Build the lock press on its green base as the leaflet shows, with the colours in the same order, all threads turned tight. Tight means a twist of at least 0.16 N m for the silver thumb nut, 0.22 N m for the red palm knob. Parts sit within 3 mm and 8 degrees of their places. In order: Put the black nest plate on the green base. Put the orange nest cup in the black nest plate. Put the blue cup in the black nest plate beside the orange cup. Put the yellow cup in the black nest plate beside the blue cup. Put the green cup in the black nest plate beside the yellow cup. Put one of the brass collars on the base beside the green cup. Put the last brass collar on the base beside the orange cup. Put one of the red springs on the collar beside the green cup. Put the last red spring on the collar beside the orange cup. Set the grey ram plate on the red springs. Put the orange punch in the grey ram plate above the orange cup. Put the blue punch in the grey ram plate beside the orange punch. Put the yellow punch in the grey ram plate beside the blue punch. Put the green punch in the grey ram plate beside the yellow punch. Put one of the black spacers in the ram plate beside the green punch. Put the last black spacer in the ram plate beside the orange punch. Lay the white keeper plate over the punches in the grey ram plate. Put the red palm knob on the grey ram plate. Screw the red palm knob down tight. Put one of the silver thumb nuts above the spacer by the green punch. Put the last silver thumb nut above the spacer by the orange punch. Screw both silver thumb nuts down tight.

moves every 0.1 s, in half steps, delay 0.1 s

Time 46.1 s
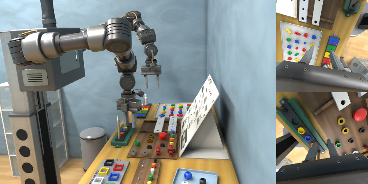C514 R486609534500600500587500450033e481503486 L515583619500600500401500517054e494485668

R530520430e484520435
R517530457e490536459
R509530477
R502524492
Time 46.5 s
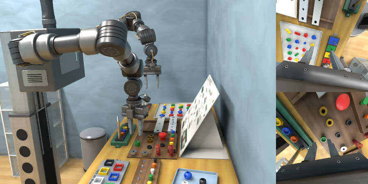C514 R492613519500600500587500450036e478506473 L515583619500600500401500517054e493485668

R500512498500500498500
hold
hold
hold
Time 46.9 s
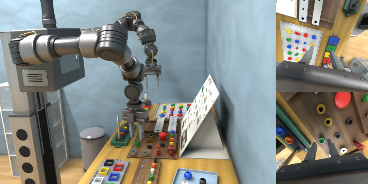C514 R493616518500600500587500450036e478509472 L515583619500600500401500517054e493485668

R500512502
R500524502
R498532502
R500528502
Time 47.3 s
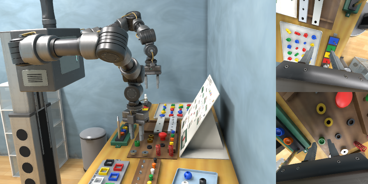C514 R492618518500600500587500450036e478511472 L515583619500600500401500517054e493485668

R500518500
R500506500
hold
R500498500500500500464
